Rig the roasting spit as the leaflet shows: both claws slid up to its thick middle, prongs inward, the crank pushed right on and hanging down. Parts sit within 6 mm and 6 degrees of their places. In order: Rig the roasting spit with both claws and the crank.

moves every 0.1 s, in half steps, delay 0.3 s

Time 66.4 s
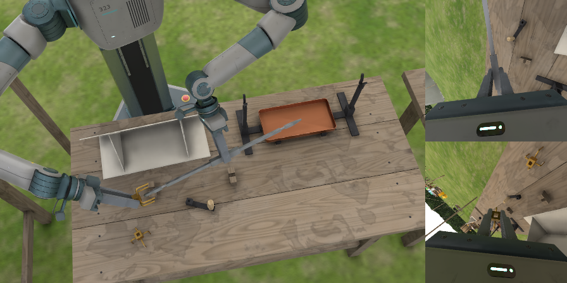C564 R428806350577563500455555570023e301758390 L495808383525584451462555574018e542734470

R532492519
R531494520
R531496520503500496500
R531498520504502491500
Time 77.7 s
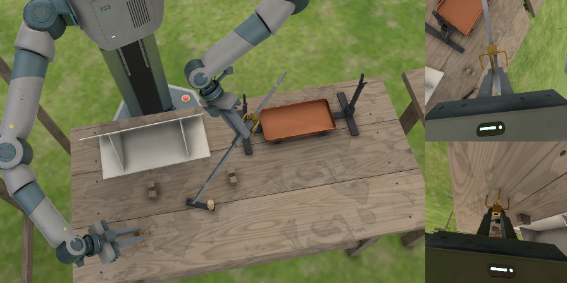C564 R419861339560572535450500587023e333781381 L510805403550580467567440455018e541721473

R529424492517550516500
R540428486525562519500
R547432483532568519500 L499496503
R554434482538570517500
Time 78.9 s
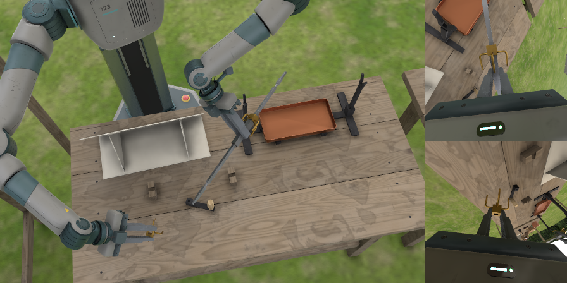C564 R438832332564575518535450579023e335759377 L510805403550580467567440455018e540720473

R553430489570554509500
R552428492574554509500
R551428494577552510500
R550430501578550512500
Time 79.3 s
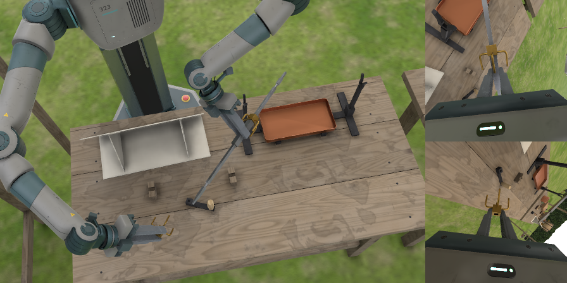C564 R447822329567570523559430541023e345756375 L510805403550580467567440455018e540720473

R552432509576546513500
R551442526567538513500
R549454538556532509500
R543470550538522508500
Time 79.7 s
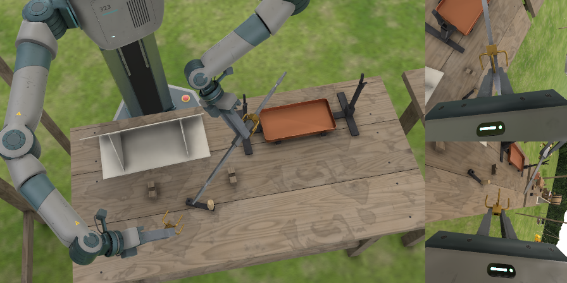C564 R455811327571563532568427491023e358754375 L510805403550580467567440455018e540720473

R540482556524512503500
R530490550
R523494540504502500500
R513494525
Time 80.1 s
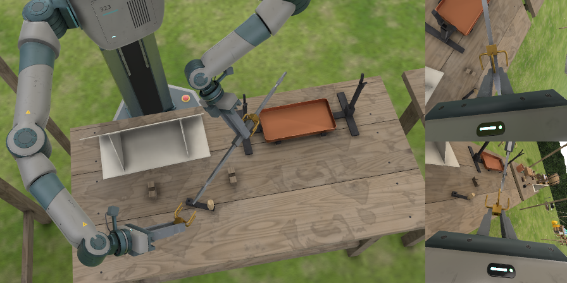C564 R463805332574556537568439459023e360753375 L510805403549580467567440455018e540720473

Re512494501
hold
hold
hold
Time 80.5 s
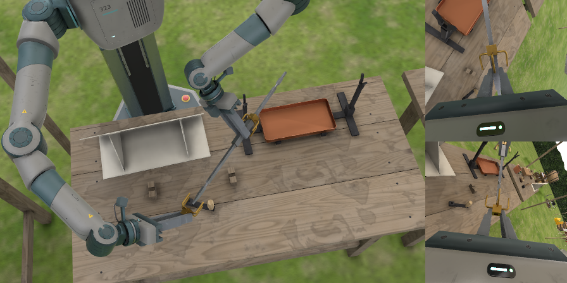C564 R467804338574556538567441456023e358752375 L510805403549580467567440455018e540720473

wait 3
R497498504
hold
hold
R498498505
R501498511
R507498519
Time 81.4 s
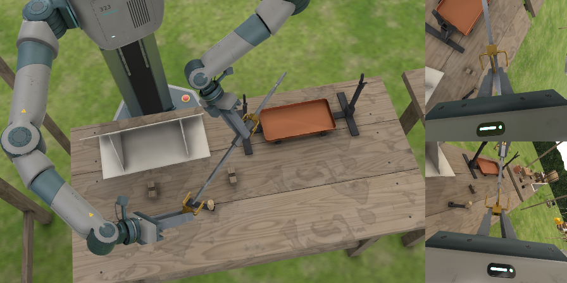C564 R467804338574556538567441456023e358752375 L510805403550580467567440455018e540720473

R515498530500502500500
R525496544
R529496553498504501500
R530494559498504501500
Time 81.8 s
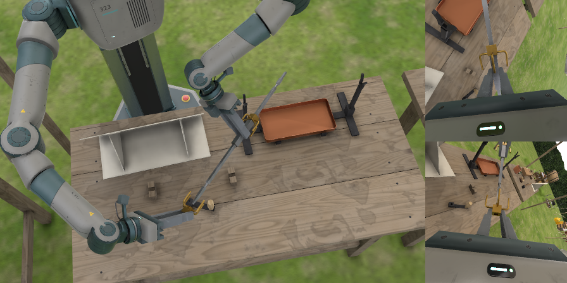C564 R468805340574556538567441456023e358751375 L510805403550580467567440455018e540720473

R529494557498506501500
R529494557500506500500
R530496559
R533496560e512484501
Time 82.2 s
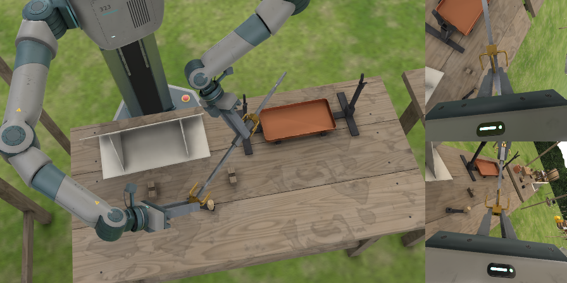C564 R473804348575556535566441454023e354749374 L510805403549580467567440455018e540720473

R536496562e518488500
R546496568500496500500
R553496578500492500500
R563498593502492499500
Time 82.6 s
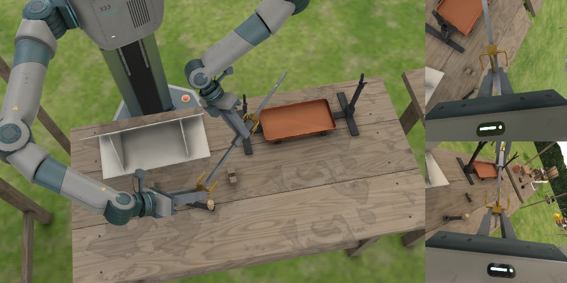C564 R478804357575556534565441453023e354746375 L510805403549580467567441455018e541721473

R569498604
R572496609
R566496608
R555496591
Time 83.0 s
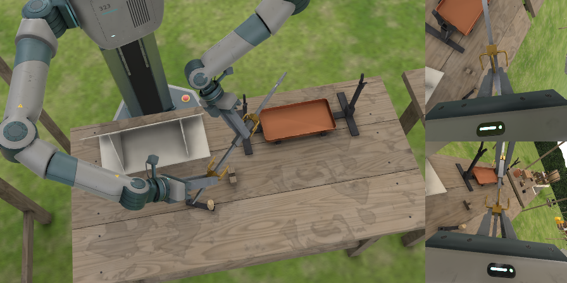C564 R488804370574556537567441455023e360745375 L510805403550580467567440455018e540720472

R543496570
R527496549
R516496532
hold
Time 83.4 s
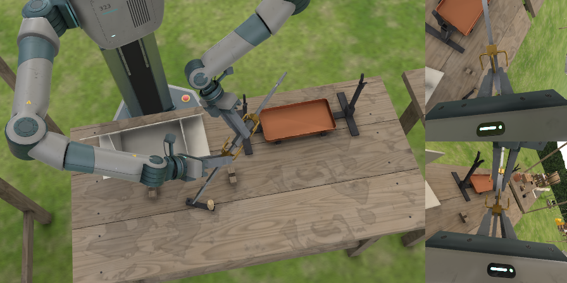C564 R498804386574556537567441455023e367741375 L510805403549580467567440455018e540720472

hold
hold
hold
hold
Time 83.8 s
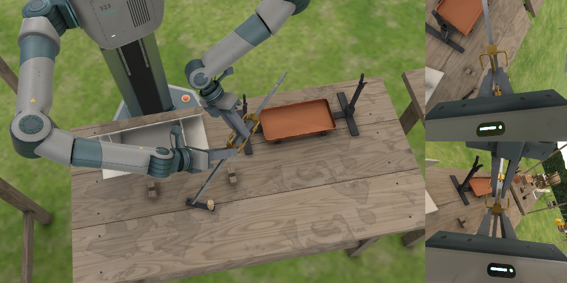C564 R500804389574556537567441455023e369740376 L510805403549580467567440455018e540720472

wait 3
R498498501500500500519
hold
R498496501
hold
R497496504
hold
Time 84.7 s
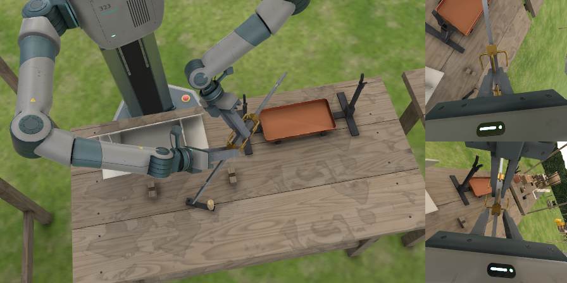C564 R500804389574556537567441455042e369740376 L510805403550580467567441455018e540720472

R494494501
R487490497
R473480491
R456470484501498502500
R434464480505498506500
R410468478514496513500
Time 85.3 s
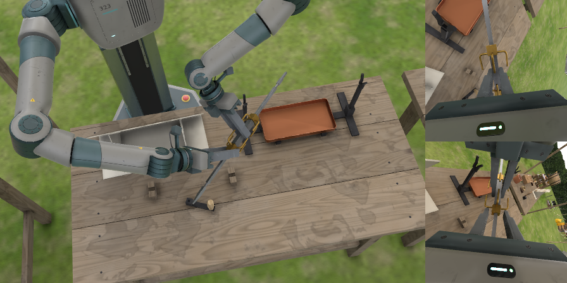C564 R499804389574556537567441455042e368740376 L510805403550580467567441455018e540720472

R390486482522498520506 L501494506500498500500
R373514489528502528500 L510494511501492502500
R370550497532510533500 L525498519502482504500
R375582501534520532500 L543500527503470505500
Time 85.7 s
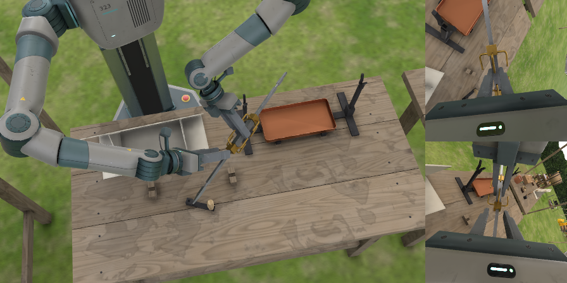C564 R489799385571557540570446453042e358736375 L510805403550580467567441455018e540720472

R386604502534532527500e429530502 L560504539503458510500
R397620501531544522500 L572504549505448513500
R409630497529556517500 L576502556504440516500
R419634492526568511500 L577498559504436516500e529508539
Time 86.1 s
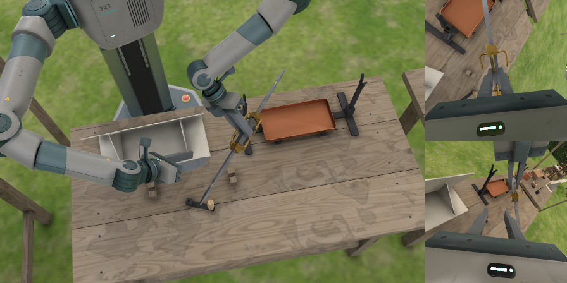C564 R469807384564561546574467441048e346738375 L515806406551582474573443462018e543721475

R427638485524578503500 L576496560502432517500
R437640478522586495500 L574494561500430518500
R449636474520588490500 L569494561498430519500
R463622472516582487500 L562492556497434517500
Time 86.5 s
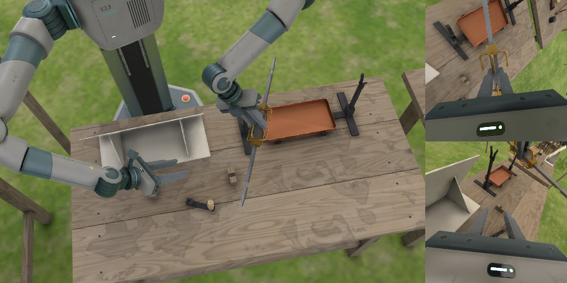C564 R454828383572560535553485416048e331746377 L527807414548587493586451488018e548723482

R474608471512576485500 L557492554495436516500
R489592470510568484500e458656550 L555490555493432517500
R500578473508558485500e480642548 L558488560491424518500
R509552478505542488500e500606536 L560486564487416518500
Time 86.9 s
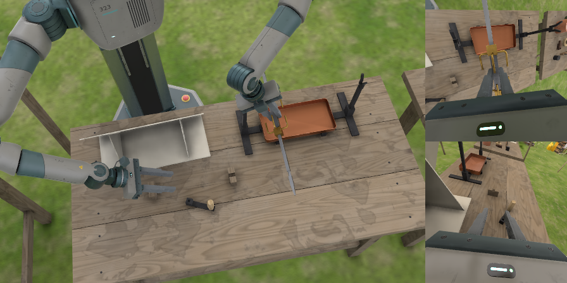C564 R447850378584554504508495400048e318768383 L538807423538592510589461523018e554726491

R513532486503524492500e511568521 L560484566484412517500
R512514492500512496500e512536510 L559484567481410516500
Re510516502 L554482567479408515500
L552482566477404512500
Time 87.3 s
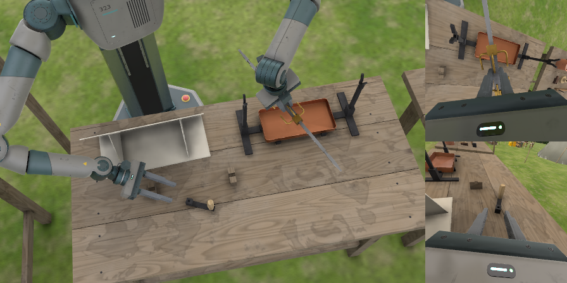C564 R446862374585548480478500403048e316787389 L548806433522596518574472562018e560728503

L549486565475402508500e524516613
L542496560476410506500e519518607
L534510550479420504500e513520592
L523522536483442502500e509524565
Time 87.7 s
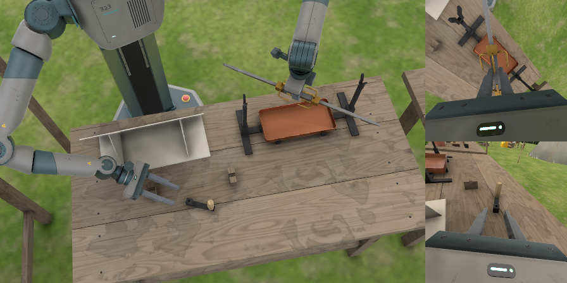C564 R448864373585547477474500403048e316789390 L557805443505599513533486594018e565731522

L514530522489460501500e505520540
L504528512
L498520505497490499500
L496508502
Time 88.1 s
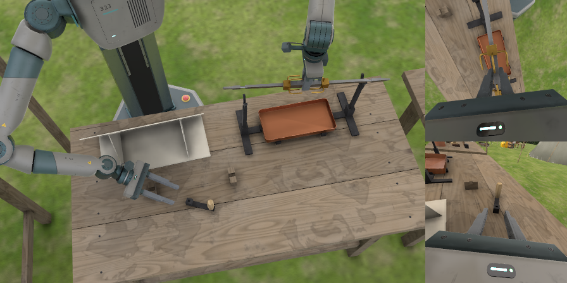C564 R448863373585547477474500403048e316789390 L563807451500600502490498599018e567735535

hold
L496494502500500500500
hold
hold
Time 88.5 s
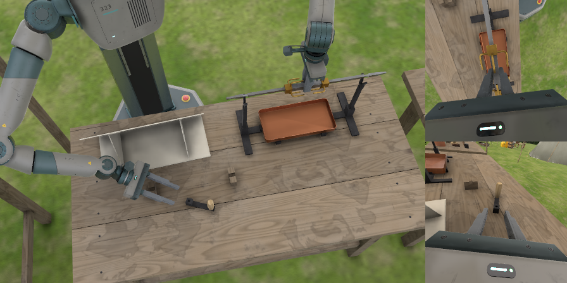C564 R448864373585547477474500403048e316789390 L564812452500600500483500599018e567736537

hold
hold
L496492500
L493490499
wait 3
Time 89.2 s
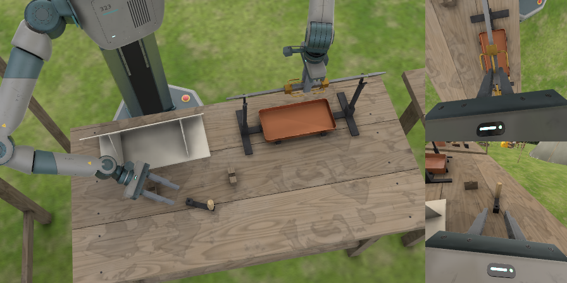C564 R448864373585547477474500403048e316789390 L563812451500600500483500599018e567736536

R499498503
R508502498
R520510494
R539520489
R554530483
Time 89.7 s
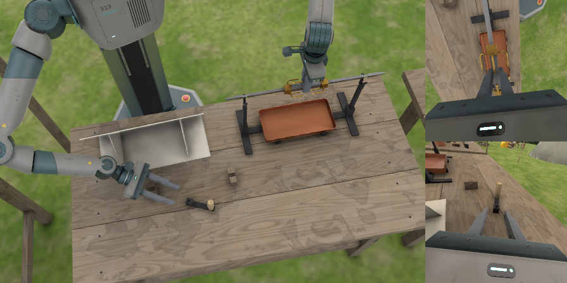C564 R448864373585547477474500403048e317789389 L563812451500600500483500599018e567736536

R561532483
R557530484
R542520490
R524514494
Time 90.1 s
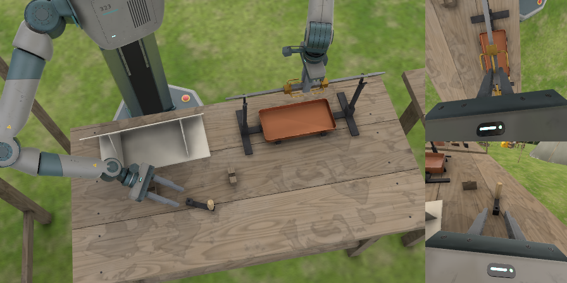C564 R455867371585547478475500403048e325793389 L563812451500600500483500599018e567736536

R510506497
hold
hold
hold
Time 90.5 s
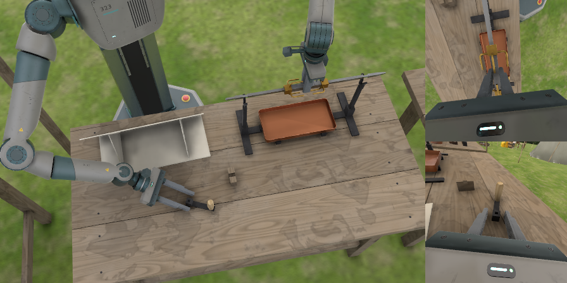C564 R462871369585547478475500403048e330797388 L563812451500600500483500599018e567736536

R498498501500500500460
R498498501500500500460
R496498502500500500460
R496498502500500500479
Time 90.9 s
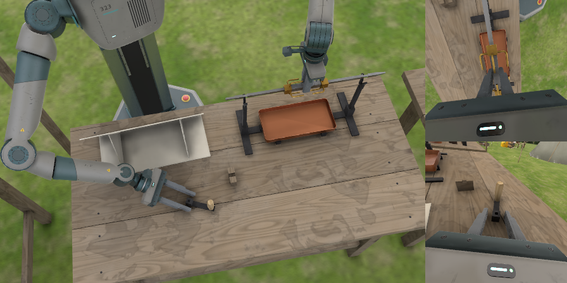C564 R462871369585547477474500403047e331797388 L563812451500600500483500599018e567736536

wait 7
R496498500
hold
hold
hold
L496496500499498498500
L494502501
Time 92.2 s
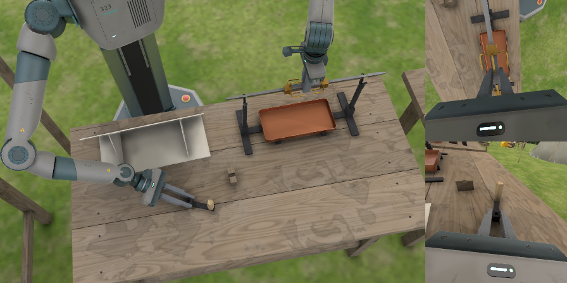C564 R462871369585547478475500403022e331797388 L563812451500600500483500599018e567736536

L494512501
L494520501
L496526500
L496528502
L496528502
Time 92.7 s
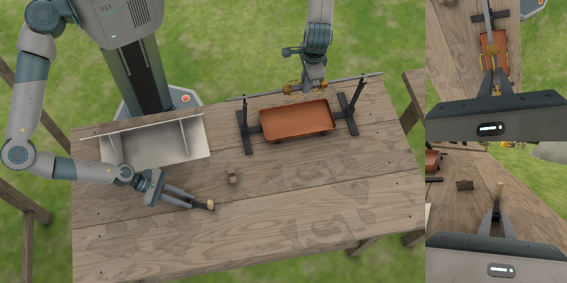C564 R462871369585547478475500403022e331797388 L563814451500600500482500598018e567737536

L496526502
L496522502
L496518502
L496510502
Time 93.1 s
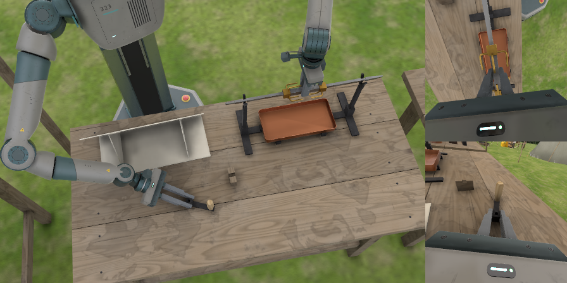C564 R462871369585547478475500403022e330797388 L563819451500600500482500598018e567739536

L496502500
hold
hold
hold
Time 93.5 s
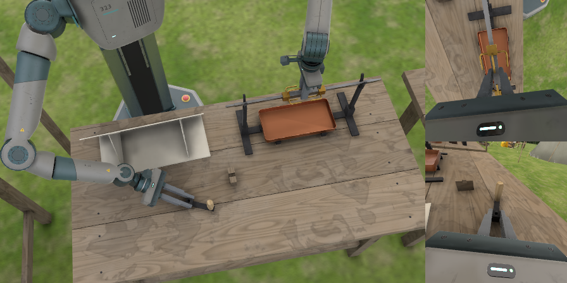C564 R462871369585547478474500403022e330797388 L563823451500600500482500598018e567740535

R498488501
R499476503497498499500
R500456504491490500500
R504436507482478500500
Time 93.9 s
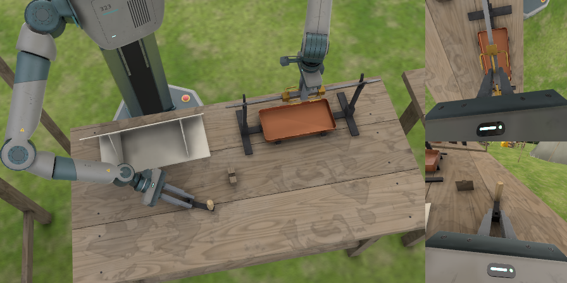C564 R462871369585547477474500403022e331796388 L563823451500600500482500598018e567740535

R511422512470460502500
R518416518455446505500
R528418528444432504500
R534424536437426503500
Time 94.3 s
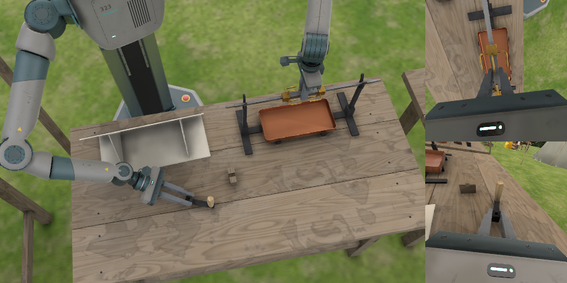C564 R463863370587546482484492402022e330789385 L563823451500600500482500598018e567740535

R541432542434422502500
R543436545432424503500
R544442547432426503500e559456479
R546444551432426503500
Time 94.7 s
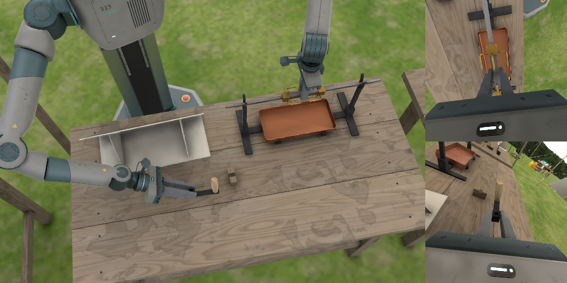C564 R468851375589546502523461411022e334778380 L563823451500600500482500598018e567740535

R544448552433428501500
R543450554433430501500
R542452555435432500500
R541452558436432499500
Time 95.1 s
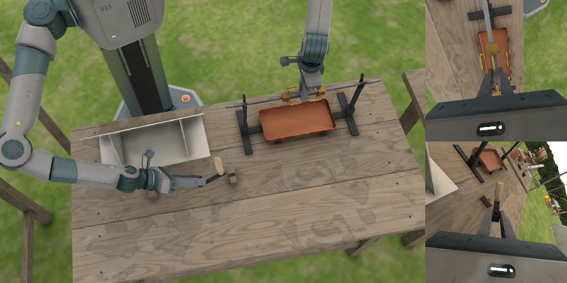C564 R476843383583553520555434449022e343770377 L563823451500600500482500598018e567740535

R537454560436434499500
R535454561438434498500
R532456562438436498500
R530456563441438499500
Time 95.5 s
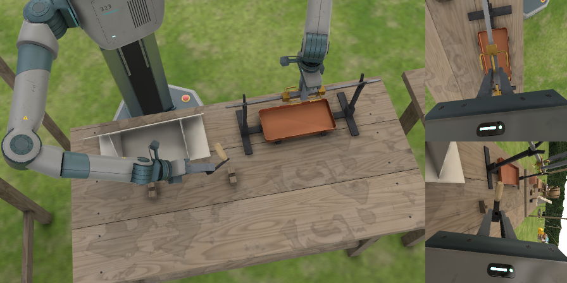C564 R483836391573562529565424499022e355760375 L563823451500600500482500598018e567740535

R526456565443440498500
R523456567443442498500
R518458567445442497500
R514458571445442499500
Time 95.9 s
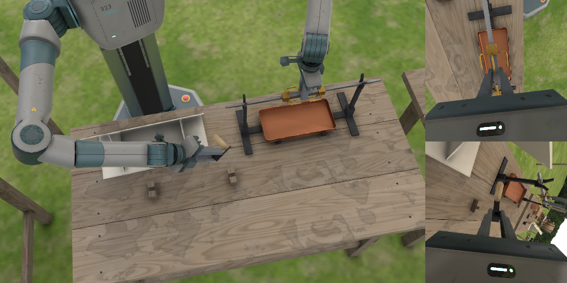C564 R488829401562572530556432547022e367748375 L563823451500600500482500598018e567740535

R510458571447444498500
R505460572450446499500
R500464574450448499500
R493466575452448498500
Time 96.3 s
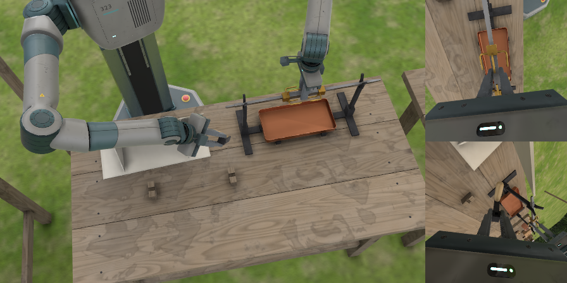C564 R492823412554580525534452581022e379734378 L563823451500600500482500598018e567740535

R485474577453448499500
R480482575456450498500
R478496572462456499500e552450536
R478510563468464498500
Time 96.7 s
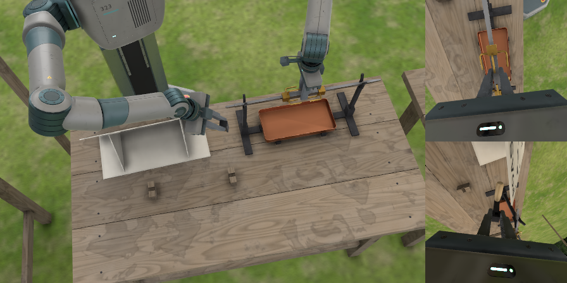C564 R492818424549586516508477597022e388721384 L563823451500600500482500598018e567740535

R482522552478474500500
R484528539487484500500
R489526526
R491520518
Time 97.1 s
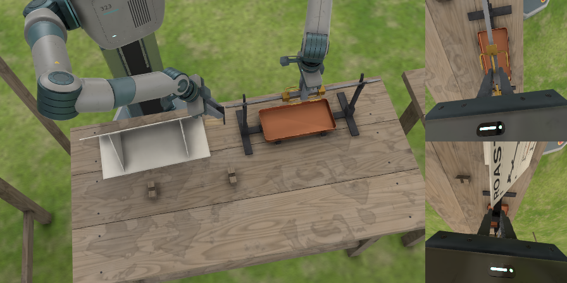C564 R489819434546588509486497599022e396714389 L563823451500600500482500598018e567740535

R494510510
hold
R496500505499500498500
R496498502
